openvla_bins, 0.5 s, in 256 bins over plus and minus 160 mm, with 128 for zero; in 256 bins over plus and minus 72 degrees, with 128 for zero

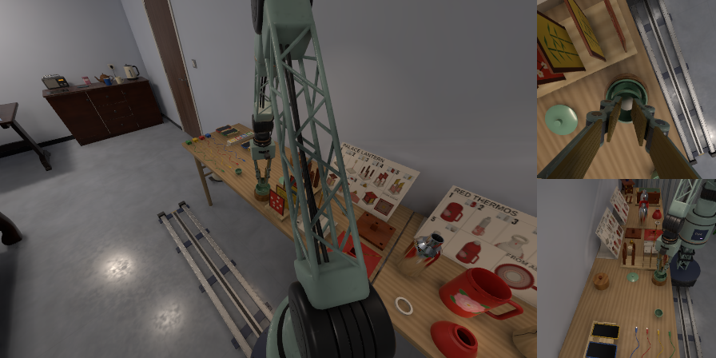R -32 -1 1071, -1 76 65, -98 13 -16, 26. Camera 825, 0 -77 -64

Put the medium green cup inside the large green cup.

128 141 139 128 128 128 38
